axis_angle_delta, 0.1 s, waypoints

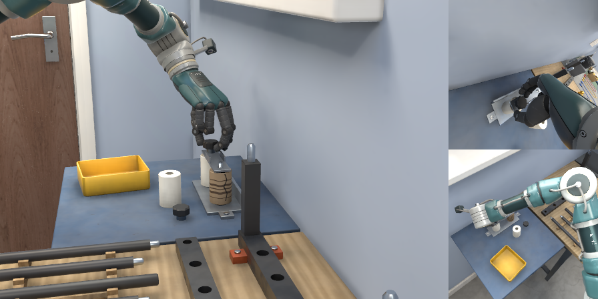R 562 -305 896, -1 0 -100, 24 -97 0, 38, tips 15 20 124, 24 73 125, 7 72 124, -10 40 66, -22 39 60. Base. Camera 10 -1204 1197, 52 80 -29, 84 -54 0

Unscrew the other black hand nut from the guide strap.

position: 0.0 -0.1 -0.1; rotation: 0.37 0.46 0.81 0.2; gripper: 2.6; thumb: 0.0 0.4 0.0; index: -0.1 -0.3 0.0; middle: 0.0 -0.1 0.1; ring: 0.0 0.0 0.0; little: 0.0 0.0 0.0
base: 0.0 0.0 0.0
